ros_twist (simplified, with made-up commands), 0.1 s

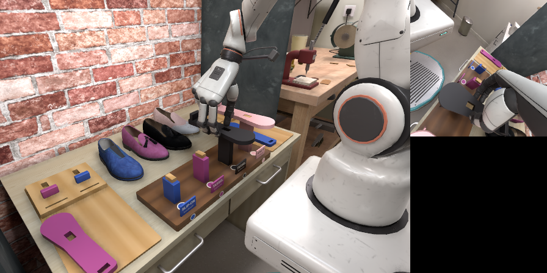R 456 -79 163, 8 -20 -98, 4 98 -19, 35, tips 21 38 176, 33 95 178, 9 95 178, -15 61 80, -31 60 72. Base. Camera 28 453 495, 60 -64 -48, -73 -68 0

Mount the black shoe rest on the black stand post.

twist: {linear: {x: -0.002, y: -0.003, z: -0.010}, angular: {x: -0.02, y: -0.08, z: 0.00}}
gripper: {position: 0.021}
thumb: {thumb_x: 0.000, thumb_y: 0.000, thumb_z: 0.000}
index: {index_x: 0.000, index_y: 0.000, index_z: 0.000}
middle: {middle_x: 0.000, middle_y: 0.000, middle_z: 0.000}
ring: {ring_x: 0.000, ring_y: 0.000, ring_z: 0.000}
little: {little_x: 0.000, little_y: 0.000, little_z: 0.000}
cmd_vel: {linear: {x: 0.000, y: 0.000}, angular: {z: 0.00}}
